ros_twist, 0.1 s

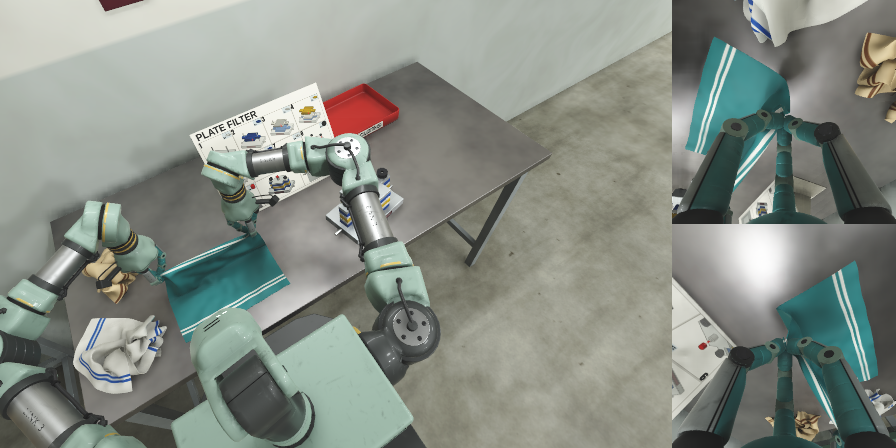R 542 -101 124, 1 0 -100, -51 86 -1, 1, tips 0 -6 147, 7 7 146, -8 6 146. L 547 161 125, 0 0 -100, 49 87 0, 0, tips 0 5 146, 9 -2 143, -6 -3 145. Base. Camera -62 -46 913, 50 -27 -82, -54 -84 -5

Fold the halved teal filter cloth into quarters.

right_twist: {linear: {x: -0.073, y: 0.002, z: -0.023}, angular: {x: 0.00, y: 0.00, z: 0.00}}
right_gripper: {position: 0.044}
right_thumb: {thumb_x: 0.000, thumb_y: 0.000, thumb_z: 0.000}
right_index: {index_x: 0.000, index_y: 0.000, index_z: 0.000}
right_middle: {middle_x: 0.000, middle_y: 0.000, middle_z: 0.000}
left_twist: {linear: {x: -0.074, y: 0.002, z: -0.024}, angular: {x: 0.00, y: 0.00, z: 0.00}}
left_gripper: {position: 0.039}
left_thumb: {thumb_x: 0.000, thumb_y: 0.000, thumb_z: 0.000}
left_index: {index_x: 0.000, index_y: 0.000, index_z: 0.000}
left_middle: {middle_x: 0.000, middle_y: 0.000, middle_z: 0.000}
cmd_vel: {linear: {x: 0.000, y: 0.000}, angular: {z: 0.00}}
